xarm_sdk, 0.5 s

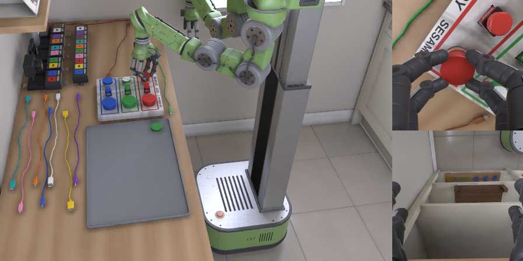R 188 -543 -4, 0 0 -100, 0 100 0, 126, tips 18 -74 147, 18 74 147, -18 74 147, -18 -74 147. L 457 -110 69, 0 0 -100, 78 63 0, 18, tips 20 16 146, 18 -18 146, -18 -18 146, -18 17 145. Base. Camera 551 1483 1157, -15 -74 -66, -98 17 3
right.set_servo_cartesian([187.6, -542.9, -4.4, 179.9, -0.1, 180.0])
right.set_gripper_position(850)
right.move_thumb(18.4, -73.8, 146.7)
right.move_index(18.4, 73.7, 146.7)
right.move_middle(-18.4, 73.7, 146.7)
right.move_ring(-18.4, -73.7, 146.7)
left.set_servo_cartesian([456.6, -110.3, 68.8, -179.9, -0.4, 128.9])
left.set_gripper_position(120)
left.move_thumb(19.5, 15.8, 145.7)
left.move_index(18.4, -18.0, 145.7)
left.move_middle(-18.4, -18.3, 145.6)
left.move_ring(-18.4, 17.3, 145.3)
base.move(0.0, 0.0, 0.0)

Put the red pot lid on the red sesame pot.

right.set_servo_cartesian([187.6, -542.9, -4.4, 180.0, -0.1, 180.0])
left.set_servo_cartesian([456.5, -109.8, 60.1, -179.9, -0.4, 128.9])
left.set_gripper_position(16)
left.move_thumb(17.3, -6.5, 134.6)
left.move_index(20.4, 14.0, 128.6)
left.move_middle(-16.4, 14.7, 128.6)
left.move_ring(-16.4, -13.7, 129.4)
base.move(0.0, 0.1, 0.0)
